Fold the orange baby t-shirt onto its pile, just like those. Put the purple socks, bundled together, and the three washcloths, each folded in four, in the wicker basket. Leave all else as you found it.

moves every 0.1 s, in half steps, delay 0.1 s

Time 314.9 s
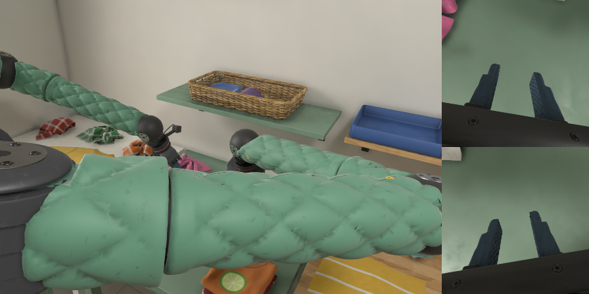C528 R524659469510596527583508444037e576578346 L467662503540589522556495418040e325571502

R476526541503512496497e473524566 L477500507
R477524543502512495500e470522569 L478500505498500501500
R478520545502512495500e469520567 L479500504
R482520548501512497500 L480500506498500501500
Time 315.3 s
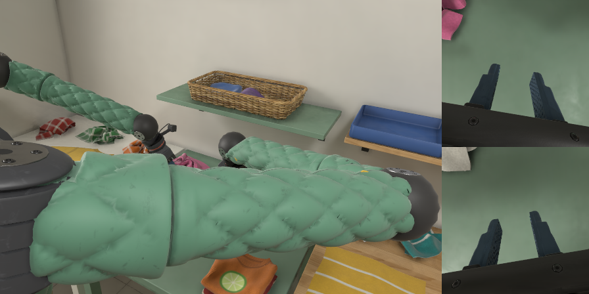C528 R520665477514595527578506438036e572580355 L463662504539590521556495417040e322570502

R482518552501512497500 L481498507498500501500
R484516556502514495500 L482500505498500501500
R484514560501514493500 L484500504498500501497
R486512561501514493500 L486500503498500501500
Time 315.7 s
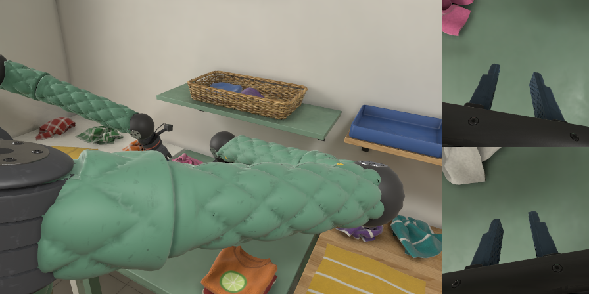C528 R516670490520594526571504430034e564585371 L458663506539590519556494417040e318570501

R488512560502514495500 L486498503498500501500
R492514558502512495500 L486498503
R495514556502510495500e452514565 L486498503499500503500
R499516550503510496500 L487498502
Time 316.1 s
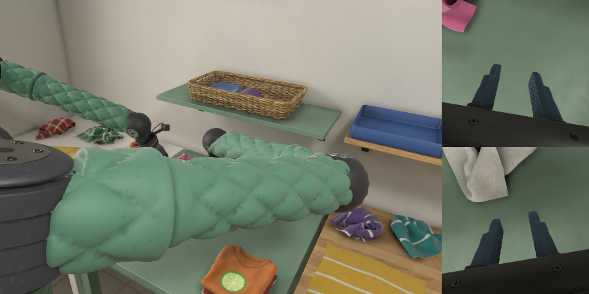C528 R514674504527593523564501423034e555588384 L455663508538591518556493417037e315569501

R502520544503508496500 L487498502
R507526535501504497500 L487498502
R509528527 L487498505
R513532516 L488498504e503498501
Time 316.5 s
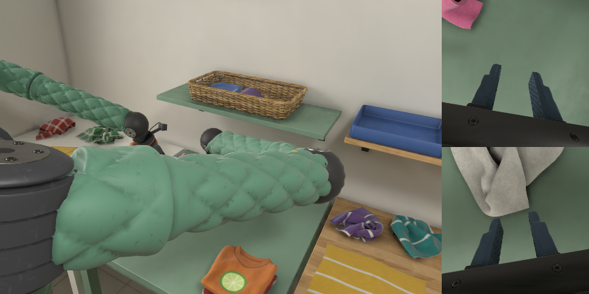C528 R514679513530593523560500420034e549591390 L453663509537591518556493417037e313569500

R513536509 L490496503
R512530505 L494496501
R507520501 L494498501
R504508498
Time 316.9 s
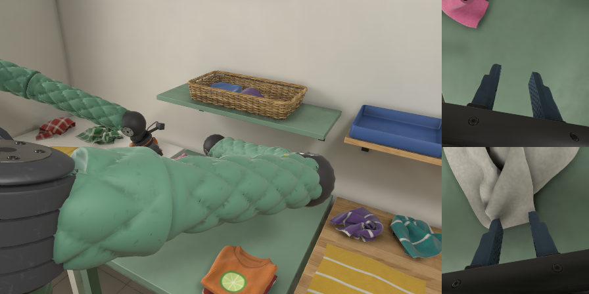C528 R517686516530593523560500420034e547594391 L451663510537591518556493417037e311568500

hold
hold
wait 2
R503498496 L503496496
R503498496500502500500 L504496495
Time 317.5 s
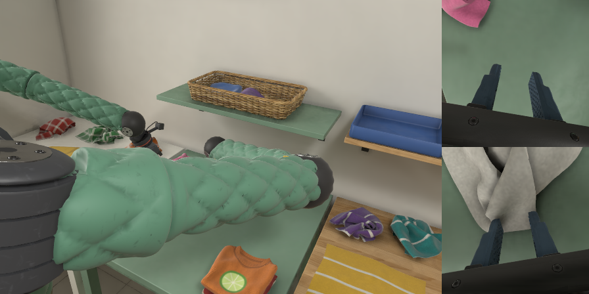C528 R517687516530593523560500420034e547595391 L450663510537591518556493417037e311568500

hold
R501496497
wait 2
R501498497
R501500497
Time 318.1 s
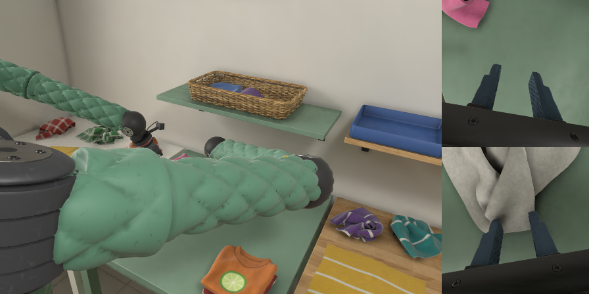C528 R518687516530593523560500420034e547595391 L451663510537591518556493417037e311568500

R501504497
R502504499
R504504498
R504502498500500500497
